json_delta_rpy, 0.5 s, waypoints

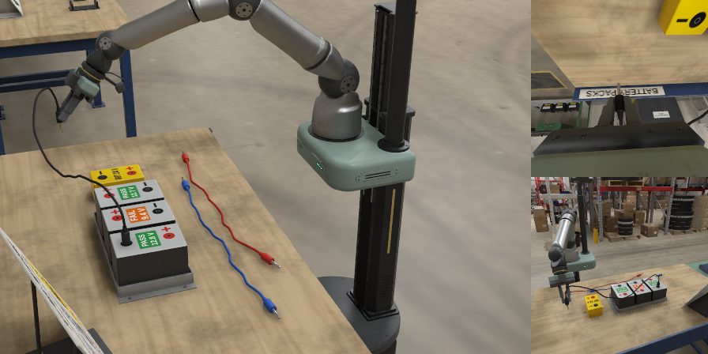R 802 -80 1036, 64 5 -76, -8 100 0, 16. Base. Camera 939 1844 1824, -31 -83 -46, -94 34 0

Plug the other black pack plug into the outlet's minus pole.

{"arm": {"position": {"x": -63.0, "y": 118.9, "z": -30.0}, "rotation": {"roll": -0.1, "pitch": -0.3, "yaw": -0.5}, "grip": 0.00}, "base": {"forward": 0.1, "left": -0.5, "turn_left": 0.0}}
